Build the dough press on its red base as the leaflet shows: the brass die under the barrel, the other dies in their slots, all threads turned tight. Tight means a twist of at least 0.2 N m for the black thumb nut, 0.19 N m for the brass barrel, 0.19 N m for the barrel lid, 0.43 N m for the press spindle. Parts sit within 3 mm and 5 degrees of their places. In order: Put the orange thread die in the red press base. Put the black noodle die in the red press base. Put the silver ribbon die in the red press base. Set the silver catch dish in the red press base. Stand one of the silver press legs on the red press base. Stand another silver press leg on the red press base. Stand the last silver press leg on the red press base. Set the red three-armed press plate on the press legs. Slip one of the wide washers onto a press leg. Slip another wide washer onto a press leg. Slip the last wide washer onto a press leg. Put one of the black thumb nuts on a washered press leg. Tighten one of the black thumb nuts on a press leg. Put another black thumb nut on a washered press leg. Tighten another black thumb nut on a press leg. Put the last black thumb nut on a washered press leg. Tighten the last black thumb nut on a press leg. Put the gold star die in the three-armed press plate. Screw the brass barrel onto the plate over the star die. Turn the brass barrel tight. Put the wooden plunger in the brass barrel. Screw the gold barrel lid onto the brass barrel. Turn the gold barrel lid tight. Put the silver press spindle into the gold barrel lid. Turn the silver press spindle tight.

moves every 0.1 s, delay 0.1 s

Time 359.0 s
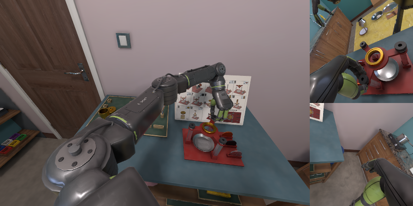C538 R625580236500600500578499563096t515488623i521606624m504606625r487607622l472604602e607568153 L575605358502600500475500597018t513470624i524436626m505438625r490457556l478458551e508558344 E551538

L496500498499498501500t500504500i500496500m500496500
L497500499499488501500t501505500i500494500m500494500r500501502l500501501
L498499499500476501500t503504500i500496500m501494500r500502504l500502504e471501515
L498499499500463500500m501497500r500504505l501503504
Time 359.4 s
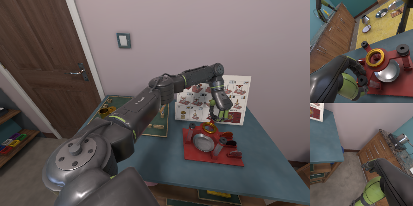C538 R625580236500600500578499563096t515488623i521606624m504606625r487607622l472604602e607568153 L575605358500600500464500593028t513475624i524431626m505432625r490457557l478459551e506559346 E551538

L498499499499453499500t501500500r500502506l501501505
L497499499499450499500r500500504e450497515
Re501501502 L498498499499452499500r500499503l500500503e459486509
L499498498499456499500r500500502
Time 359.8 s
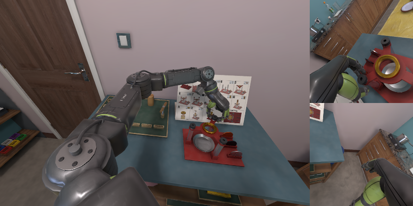C538 R625580236501600500578499563096t515488623i521606624m504606625r487607622l472604602e607567153 L574605358499600501413499549030t515476625i524430626m506430625r490460563l478460557e485558353 E551538

L500497498500460499500r500500502l500500502
L500500498500463499500r500500502
L500499499499464499500l501500501e496486500
L499499499499463500500e503481498
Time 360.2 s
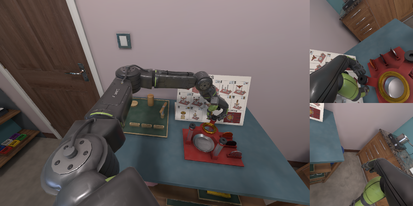C538 R625580236500600500578500563096t515488623i521606624m504606625r487607622l472604602e607568153 L574606357500600500400500492030t515476625i524430626m506430625r490459566l478460559e475553355 E551538

Re501502502 L499498499500463500500
L499500499500459500500
L501497499500455499500
L500500499500452500500
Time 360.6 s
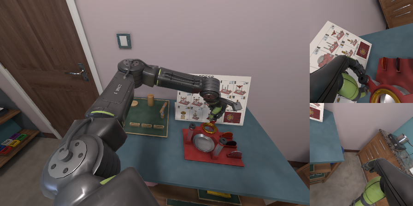C538 R625580236501600500578499563096t515488623i521606624m504606625r487607622l472604602e607568153 L574605357500600500422500437030t515476625i524430626m506430625r490459566l479461559e478546354 E551538

L500499499500449501500
L499499499499447501500e548497486
L499500499499446500500
L500499500500446500500
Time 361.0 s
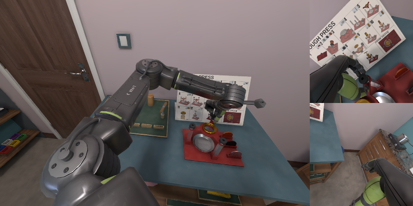C538 R625580236501600500578499563096t515488623i521606624m504606625r487607622l472604602e607568153 L574606357501600500488500401030t515476625i524430626m506430625r490459566l479461559e494545350 E551538

L499500499500446501500e546506477
L498501498499447502500e545496472
L498500499499447501500e543492469
L499498500500452500500e536499471
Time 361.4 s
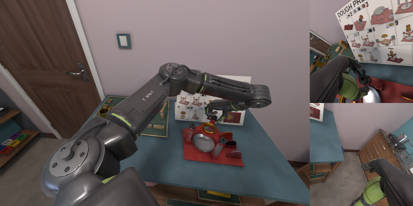C538 R625580236501600500578499563096t515488623i521606624m504606625r487607622l472604602e607568153 L574606357500600500564500423030t515476625i524430626m506430625r490459566l479461559e513546341 E551538

L499498499500461500500
L498500499499476500500
L498500500499490500500
L498499500500498500500
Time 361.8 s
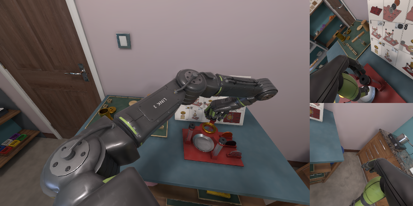C538 R625580236500600500578499563096t515488623i521606624m504606625r487607622l472604602e607568153 L574605357500600500593500463030t515476625i524430626m506430625r490459566l479461559e524547332 E551538

hold
L498499500t500498500i500502500m500501500
Lt500494500i500506500m500505500
Li500506500
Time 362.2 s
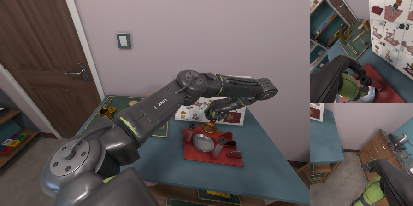C538 R625580236501600500578499563096t515488623i521606624m504606625r487607622l472604602e607568153 L575605357500600500593500463028t515475625i524431626m506431625r490459566l479461559e525548331 E551538

Lt500495500i499507500m500505500
Lt501500500i499502500m500505500
Lt501495499i499504499m500501500
Lt501488497i499506498m500503499r500500498l500500498
L499500500500507500500t502481494i499509497m500505497r500500497
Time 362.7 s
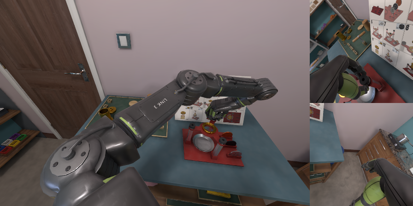C538 R625580236500600500578499563096t515488623i521606624m504606625r487607622l472604602e607568153 L575605357500600500593500463021t515473625i524436626m506437625r490459566l479461559e525548331 E551538

L499500500500518500500i499509497l501500497
L498499500500532499500t502482495i499512497m500507498r500500497
L498499500500544499500r500500497l501500498e472481520
L498499500500551500500t501486496i498511497m499505498l500500498
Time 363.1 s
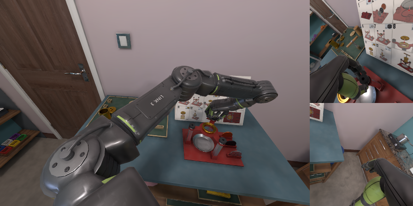C538 R625580236500600500578499563096t515488623i521606624m504606625r487607622l472604602e607568153 L575606357500600500580500440017t515469624i524435626m506438624r490460563l479461556e520545335 E551538

L498499500500553500500t501484495i497511496m499505497r500500497l500500498
L498499499500553500500t501483494l500500498e460488520
L499499499500553500500m500505498r500499497l500499498
L499499499500553500500t501483495i499512497l500499498e456497518
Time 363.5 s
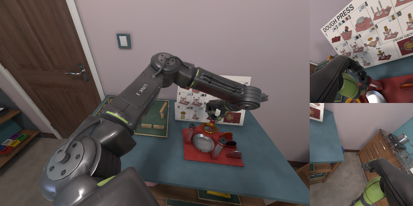C538 R625580236500600500578500563096t515488623i521606624m504606625r487607622l472604602e607568153 L574606357500600500513500401017t515469624i524436626m506439624r490460559l479460554e504538344 E551538

L498498499499553499500
L498499498499553499500t501484495i498513496r499499498l500499499e457505513
L499499498500552500500
L499499497500547500500e474504505
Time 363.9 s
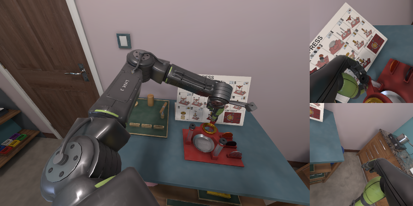C538 R625580236500600500578500563096t515488623i521606624m504606625r487607622l472604602e607568152 L574606357500600500437500422017t514468624i525434626m506438625r490459557l479459552e485538351 E551538

L498499497499539500500t502486495m500507497r500498499l500499499
L499499498499534500500
L499500498499533500500
L499500498499533500500
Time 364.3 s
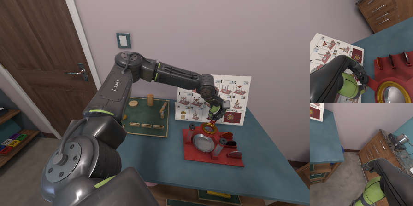C538 R625580236500600500578499563096t515488623i521606624m504606625r487607622l472604602e607568152 L574605357500600501403500474017t514468624i524435626m506438625r490457556l478458551e476541353 E551538

L498500497499533500500e504532504
L498500497499535501500e512538503
Re500499500 L498500498499540501500e523539500
L498501498499546501500
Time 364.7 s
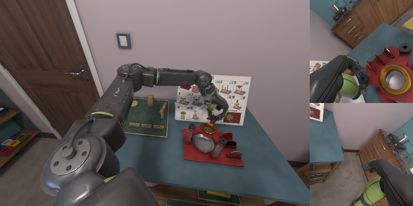C538 R625581236500600500578500563096t515488623i521606624m504606625r487607622l472604602e607568152 L575606358501600502403500525017t514469624i524435626m506438624r490457556l478458551e477553354 E551538

L497501498499550502500
L497501497499552502500
L497501497499546501500
L496501498499536501500
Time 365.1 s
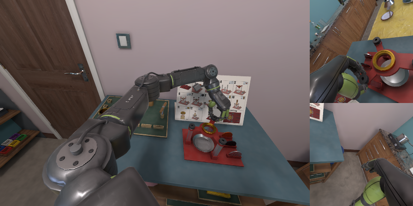C538 R625580236501600500578499563096t515488623i521606624m504606625r487607622l472604602e606567152 L575606358501600501445500583017t514469624i524435626m506438624r490457556l478458551e496560350 E551538

L495500498499521502500t503484495m500505498
L495500498500508502500
hold
hold
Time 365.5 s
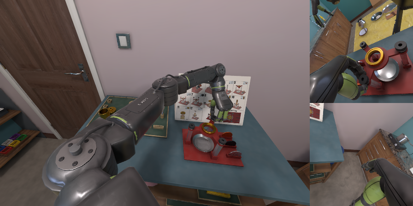C538 R625581236500600500578500563096t515488623i521606624m504606625r487607622l472604602e606567152 L575606358502600500477500597017t513470624i524436626m505439624r490457556l478458551e509559344 E551538

Lt502491498i499506498m500503499
Lt500499500i500501500m500501500
Lt500502500i500498500m500498500
L496500499499498501500t501504500i500496500m500496500
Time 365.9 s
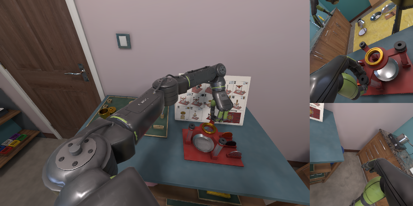C538 R625580236500600500578499563096t515488623i521606624m504606625r487607622l472604602e606567152 L575606358502600501477500597018t512471624i523436626m505438624r490457556l478458551e509559344 E551538

L496500499499488501500i500495500m500496500e486499508
Re501502502 L497499499499477501500t501502500
L498499500500464500500i500498500r500501501l500500501
L498500499500454500500m500499500l500501501e445502519
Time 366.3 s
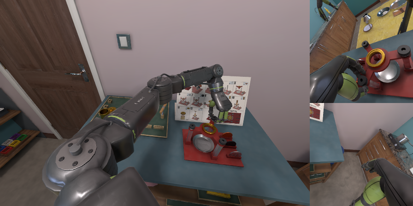C538 R625581236501600500578499563096t515488623i521606624m504606625r487607622l472604602e606567152 L574606358500600500461500592027t513474624i524431626m505434625r490457556l478458551e502560348 E551538

L498497499499451499500
L498497499499452499500r500500501e457488510
L499498499499456499500
L499498499499461499500
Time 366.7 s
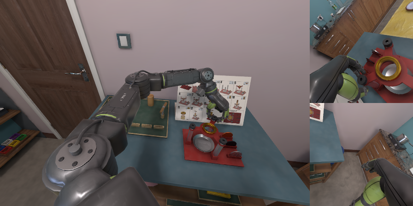C538 R625580236501600500578499563096t515488623i521606624m504606625r487607622l472604602e607567152 L574606357499600501411499545028t513475624i523431626m505432625r490458557l478459552e482557354 E551538

L499499499500463499500e486485501
L499499499500463499500m500502499
L499498499500463499500e500482499
Re500501500 L499499499499463500500
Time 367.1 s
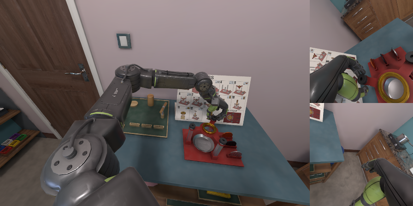C538 R625580236500600500578499563096t515488623i521606624m504606625r487607622l472604602e607568153 L574606357500600500401500488029t513475624i523431626m505432625r490458557l478459552e474551355 E551538

L500499498499460500500m500502499
L500500499500456500500e523492496
L500498499500453500500m501503499
L499498499500449501500m501503500e542493490
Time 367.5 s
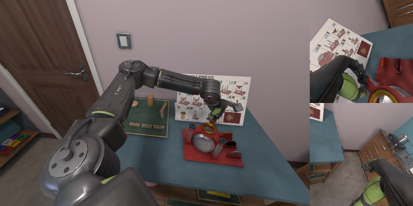C538 R625581236501600500578499563096t515488623i521606624m504606625r487607622l472604602e607568153 L574606357501600500425500434029t513475624i524430626m505432624r490458557l478459552e480546354 E551538

L499499499500447501500
L500499499500446500500
L500500499500447501500m499502500e546503481
L499500499499447501500m499500500
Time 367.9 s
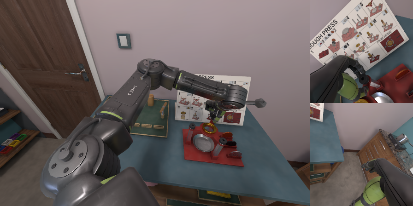C538 R625580236501600500578499563096t515488623i521606624m504606625r487607622l472604602e607568153 L575606357501600500494500400028t513475624i524430626m506434624r490458557l478459552e498545349 E551538

L499500499499447501500t501500500m500498500l501500501e543502475
L498501499499446501500m500498500r500500501e545493469
L499498499500451500500m500498501r500502503l500500501e538494470
L500497499500461500500t501501500m500498501r500502504l501503503
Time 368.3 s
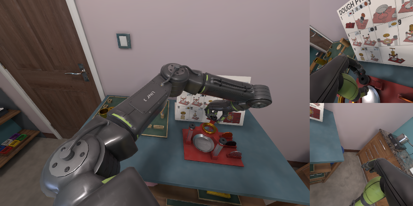C538 R625581236501600500578499563096t515488623i521606624m504606625r487607622l472604602e607568153 L574607357500600500568500427028t513475624i524430626m506433624r490458558l478459552e517545338 E551538

L498498500500474500500r500501502l501503504
Lm501499500r500500502
L498499500500498500500t501500500r500500502
Ll500500502
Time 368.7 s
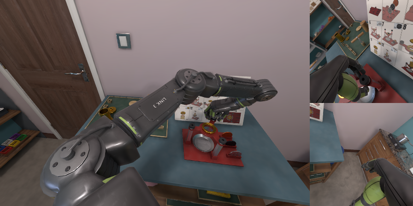C538 R625581236500600500578499563096t515488623i521606624m504606625r487607622l472604602e607568153 L574606357500600500592500460030t514476624i524430626m506431625r490459561l479462556e524547332 E551538

Lr500500502
L499500500t500496500i500506500m500505500r500500503l500499503
hold
Lt500496500i500506500m500505500
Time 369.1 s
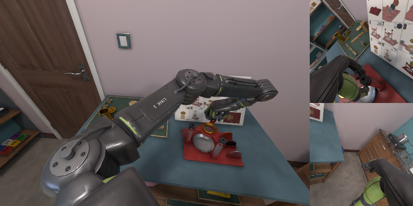C538 R625581236500600500578499563096t515488623i521606624m504606625r487607622l472604602e607568153 L575606357500600500592500460028t515475624i524432626m507432625r490459564l479462558e525547332 E551538

Lt500499500i500501499m500505500
Lt501495499i500504499m500502499l500500499
L498499500t501489497i499506498m500503498r500500497l501500497
L498499500500505500500t501488497i499507498
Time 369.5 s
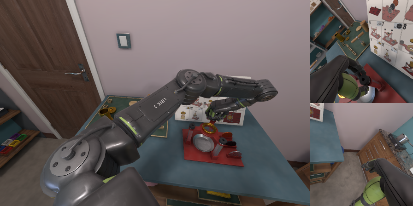C538 R625580236500600500578499563096t515488623i521606624m504606625r487607622l472604602e607568153 L575606357500600500592500460021t515473624i524435625m507438625r490459566l479461560e525547332 E551538

L498499500500515500500t501494499i499505499m500501500r500500497l501499497
L498498500500528500500t501493499i499506499m500501500r500500497l501500497e484487512
L498498501500540499500t501492498i499507498m500502499l500500498
L498499500500546499500t501491498r500500497l500500498e471482519
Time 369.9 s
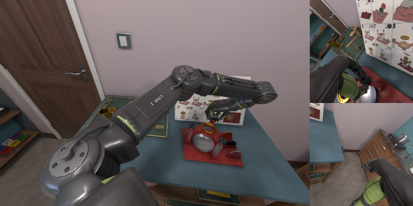C538 R625580236500600500578499563096t515488623i521606624m504606625r487607622l472604602e607568153 L575606357500600500580500440019t515471624i524435626m507438625r490459562l479460556e520544335 E551538

L498499500500548500500t501490497i499508498r500500497l500500498
L499499499500548500500t501489497i499509498m500503499l500499498
L499499499500548500500t500491497i499508497m500502499r500499498l500499498e464492517
L499498499500549500500t500493498i499509498
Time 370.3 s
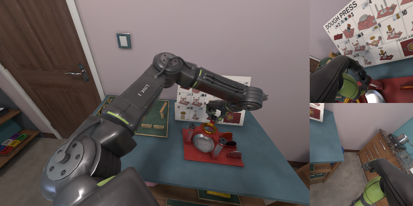C538 R625581236500600500578499563096t515488623i521606624m504606625r487607622l472604602e607568153 L574606357500600500520500402018t516470624i524435626m507439624r490460558l479460553e506538344 E551538

L499498498499549500500t500491497i498509497r499499498l500499499
L499499498499549500500t500490497i498511497m499504499r499499499l500499499e459502514
L499499497499548499500t500489497i498513496m499505498
L499498497500542499500r500498499
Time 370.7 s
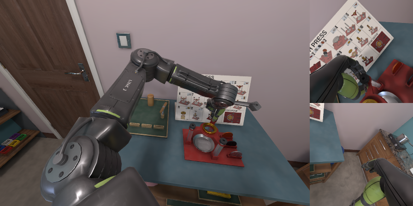C538 R625580236500600500578500563096t515488623i521606624m504606625r487607622l472604602e607568152 L574606357499600500448500414017t516468623i524434626m506438624r490458557l478459551e488537350 E551538

L499499497500533499500
L499499496499526500500
L499499496499523500500e493502501
L499499496499517500500
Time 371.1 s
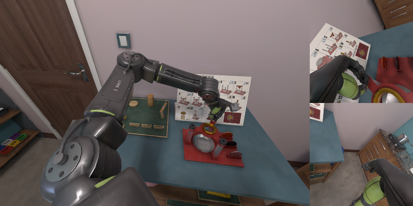C538 R625581236501600500578500563096t515488623i521606624m504606625r487607622l472604602e607568152 L574606357500600501412501452016t515468623i524434626m505438624r490457556l478458551e478540352 E551538

L499499496499508500500
hold
hold
Lt500487496i498515496m501506498
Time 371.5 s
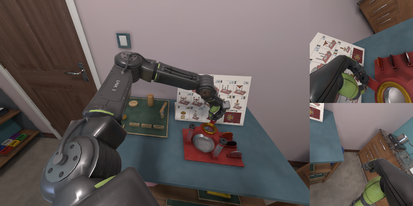C538 R625580236501600500578499563096t515488623i521606624m504606625r487607622l472604602e607568152 L574606358501600501406501467016t515468623i524434626m505439624r490457556l478458551e476540353 E551538

L498499495499501501500t501476490i498520493m500511495
L498499495499508501500t502474489i497522492m500512495
L499500496499514501500m500513494
L499500496499517501500t504473489i496524491m500514494
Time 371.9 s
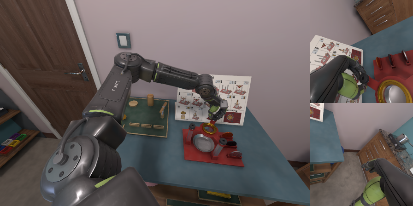C538 R625580236501600500578500563096t515488623i521606624m504606625r487607622l472604602e607568152 L574606358501600501403501475014t514466623i524434626m505439624r490457556l478458551e476540353 E551538

L498500496499518501500i497525491
L498500496499518501500t503472488
L498500495499517501500i498526491
L498500495498511501500
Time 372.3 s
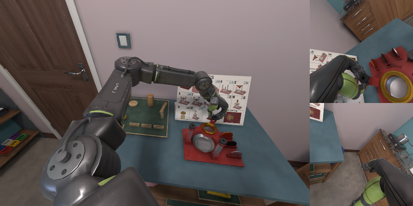C538 R625580236501600500578500563096t515488623i521606624m504606625r487607622l472604602e607568152 L574606358501600502400501501014t515467623i523434626m505441624r490457556l478458551e475544353 E551538

hold
L497500494499501501500
hold
hold
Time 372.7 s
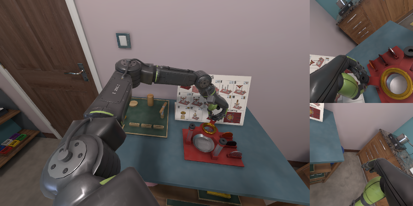C538 R625580235500600500578500563096t515488623i521606624m504606625r487607622l472604602e606568152 L574605358502600501400501508013t513467623i526435626m505441624r490457556l478458551e475546354 E551538

L497500495498506501500
L497500495499511501500
L497500495499513502500
L497500495499512502500
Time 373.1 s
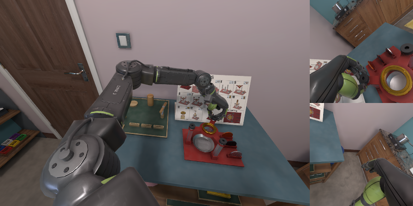C538 R625580235501600500578500563096t515488623i521606624m504606625r487607622l472604602e606568152 L574605358502600501402502518013t513467623i526435626m505441624r490457556l478458551e475548354 E551538

L497501495498507501500t505471488i494525490m500512495
L497500495498503501500
hold
hold
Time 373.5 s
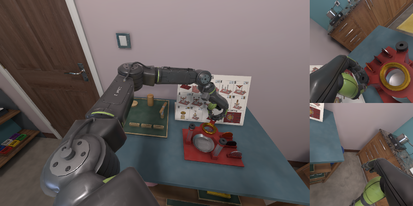C538 R625580235501600500578499563096t515488623i521606624m504606625r487607622l472604602e607568152 L575605358502600501404502527014t513467623i521434626m505441624r490457556l478458551e477550354 E551538

L497501496499508502500e508500499
L497501496499515502500
L497501496499518502500
L496501495499519501500
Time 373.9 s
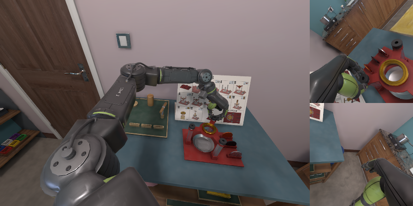C538 R625580236500600500578500563096t515488623i521606624m504606625r487607622l472604602e606568152 L575606358502600501409501540014t515467624i520434626m504442624r490457556l478458551e479550354 E551538

L496501495499519501500t501470487m501509496
L496501495498518502500
L495501494498511502500
Lt497470486i501527489
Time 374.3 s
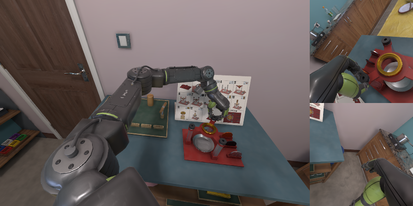C538 R625580235500600500578500563096t515488623i521606624m504606625r487607622l472604602e606568152 L575605358502600501422501562014t519467624i519434626m505443624r490457556l478458551e485554353 E551538

hold
Lt495470486
Lt498477491i497520493m500507497
L495501495t501492498i498506498m500502499
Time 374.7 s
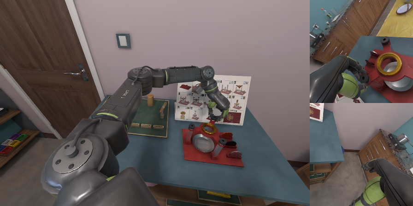C538 R625580235500600500578500563096t515488623i521606624m504606625r487607622l472604602e606568152 L575605358502600501422501563013t514467624i525435626m505442624r490457556l478458551e485554353 E551538

L495501496499502502500t504501500i499498500m500499500
Lt504503500i499496500m500497500
Lt503505500i499495500m500496500
Lt501508500i500495499m501491500r500502503l500500503
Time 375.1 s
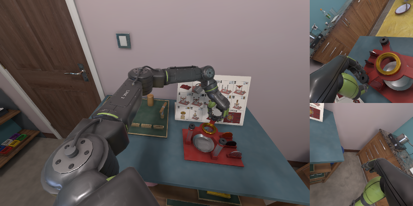C538 R625580235501600500578499563096t515488623i521606624m504606625r487607622l472604602e606568152 L575605358502600501423501564020t516470624i523431626m504439625r490457556l478458551e486554353 E551538

Lt499506500i501499499m501491499r500501503l500501503
Lt498503500i501501499m502493499r500502506l501502506
Li501502500m502496500r500501504l500501503
Li500502500m501501501l500500503
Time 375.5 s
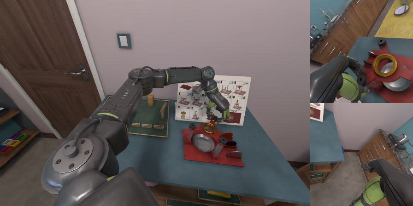C538 R625580236501600500578499563096t515488623i521606624m504606625r487607622l472604602e607568153 L574606357501600500423500564032t516476624i523429625m506428624r490459561l478460556e487554353 E551538

L499498499t500499500i500501500m500499501r500501504l500501503
L499492499t500493499i500503499m500502499r500501503l501501502
L499485500t500498500i500501500m500501500r500500503l501501502
L499483500t500495499i500503499m500504499r500500499l501500499
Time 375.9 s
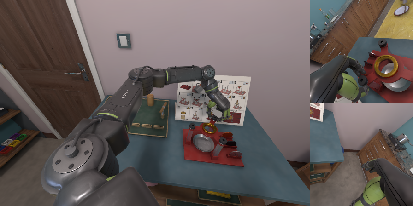C538 R625580236500600500578499563096t515488623i521606624m504606625r487607622l472604602e607568153 L574604357500600500423500564027t515473623i524432625m506429625r490460565l479461559e487554353 E551538

L499484499t499504501i500498501m500501501r500500501l500500501
L499490499
hold
Lt500502500
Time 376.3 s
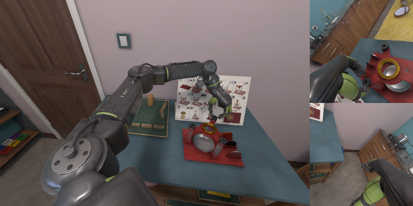C538 R625580236501600500578499563096t515488623i521606624m504606625r487607622l472604602e607568153 L574599357500600500423500564030t515476624i524430626m506430626r490460566l478461560e487552353 E551538

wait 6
Lt500501500i500498500m500501499
L499499499t500508502i499489502m499509494
Lt500521502i496477501m499522478
Lt501527500i496474499m500522463
Lt501527497i495476496m500515460
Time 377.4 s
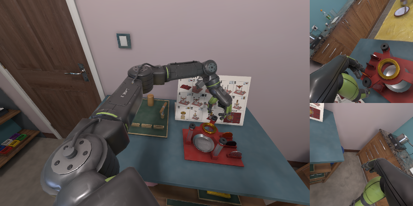C538 R625580236501600500578499563096t515488623i521606624m504606625r487607622l472604602e607568153 L574599357500600500423500564040t515485626i522418628m506442617r490460566l478461560e487551353 E551538

Li497486497m500504475
Lt500509498i496493498m501502490
Lm500501495
hold
